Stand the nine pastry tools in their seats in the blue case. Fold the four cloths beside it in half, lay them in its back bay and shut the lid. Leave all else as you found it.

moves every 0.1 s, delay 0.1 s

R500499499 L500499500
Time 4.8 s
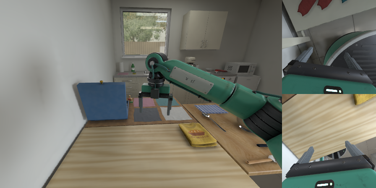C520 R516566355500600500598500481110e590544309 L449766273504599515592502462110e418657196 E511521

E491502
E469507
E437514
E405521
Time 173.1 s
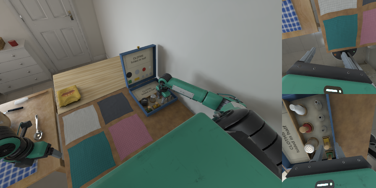C548 R540676381500600500552500415040e612613321 L399638272500600500599500516091e355601193 E469549

R471499466 L500510500501514500500
R470499466500500500504 L500510499500514500496
R470499466e485517495 L500510499500514500500
R470499467500500500503e483519494 L500510500500514500496
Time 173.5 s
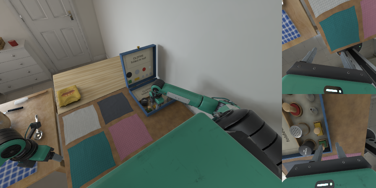C548 R527676366500600500552500414044e608618320 L399643273500600500600500494083e356602192 E469549

R471500466 L500510500500514500500
R471500467 L501510500501514500496
R470499467 L501510499500514500500
R470499467500500500503 L501510499500514500496
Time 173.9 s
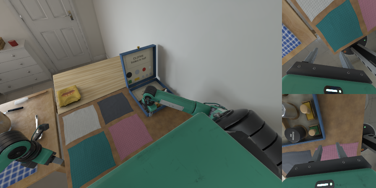C548 R512676350501600500552500415047e598628318 L399649273500600500595500470075e356602191 E469549

R469500468e476514501 L500510501500514500500
R467501470e475509507 L500510500500514500495
R466502473e474503514 L501510500500514500500
R465502474e471502515 L501510500500514500496
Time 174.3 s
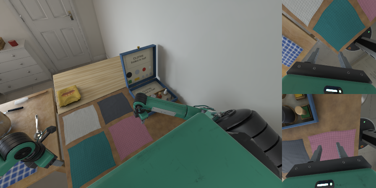C548 R497677337501600500552500414050e588632320 L399653273500600500586499450066e356603192 E469549

R464502474e469502514 L500510500501513500500
R464502474e467503511 L500510500501513501496
R465502474e466502511 L501510500500514501500
R465503474e464501511 L501510500500514500496
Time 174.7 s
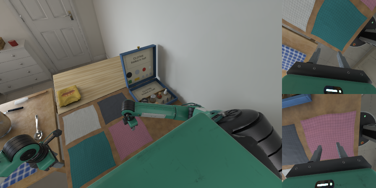C548 R481678326501600500552500415050e573633326 L399659274500600500574500433058e357603192 E469549

R465503474e463498512 L501509501500514500500
R465502474e462501506 L501510500500514500496
R465502474e461501503 L501512500500514500500
R465502474e460499503 L501516500500513500500
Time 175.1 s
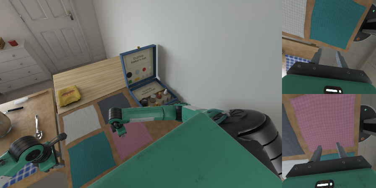C548 R467680316501600500552500414050e560633329 L399663274500600500560500420050e357603192 E469549

R465502475 L502523500500508500500
R465503475e460500496 L502531501
R467506476e462496499 L503536501
R471510479 L503538501
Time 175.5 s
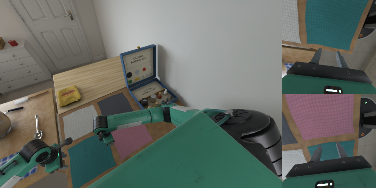C548 R449682304501600500552500415050e538633328 L400677275500600499552499414050e360608193 E469549

R479518484 L503535501
R487525489 L504531500
R493523494 L503524500
R497517497 L502517501
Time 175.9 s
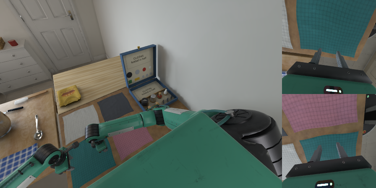C548 R442691299501600500552500415050e531635324 L400691275500600500552499414050e363614193 E469549

R499509499 L501508500
hold
R501499499500500501500
hold
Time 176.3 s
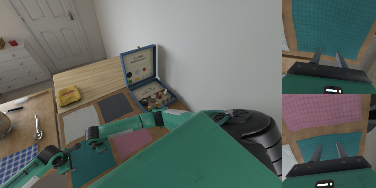C548 R442694298501600500552500415050e531635323 L400694275500600500552500414050e364615194 E469549

L501499500
R501503501 L501502500
R501506501 L502506500
R501507500 L502507499
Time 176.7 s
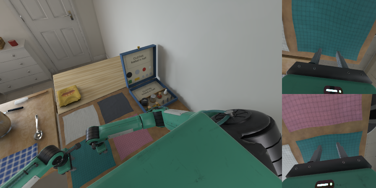C548 R442695299500600500552500414050e531636323 L400695275500600500552500414050e364615194 E469549

R501507500 L502507499
R501508501 L501507500
R501507501 L501507500
R501504500
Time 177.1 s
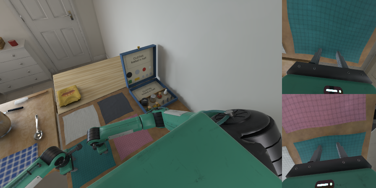C548 R442699299500600500552500415050e531636322 L400699275500600500552500414050e365616194 E469549

hold
hold
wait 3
R502499501
hold
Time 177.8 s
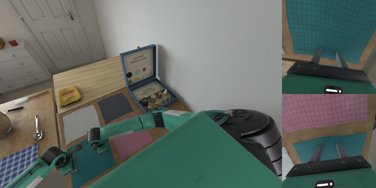C548 R442699299500600500552500415050e531636322 L400699275500600500552500414050e365617194 E469549

R502499500
hold
hold
R501500500 L501500499
R501501500 L501501499
